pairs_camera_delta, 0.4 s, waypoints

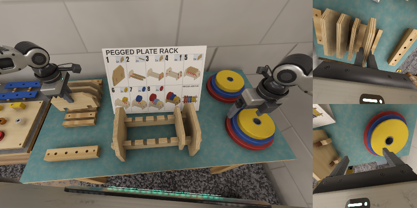R 324 35 500, 0 56 83, 100 -6 4, 100. L -351 -24 563, 0 55 83, 13 83 -55, 12. Base. Head 4 56. Camera 592, 0 -56 -83

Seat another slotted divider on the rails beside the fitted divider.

R: position x=+0 y=+0 z=+0 | L: position x=+87 y=-43 z=-104 rotation rx=-0.3 ry=-13.7 rz=-20.5 grip=-12 | base forward=+0 left=+0 turn_left=+0.0 | head pan=+0.0 tilt=-0.1
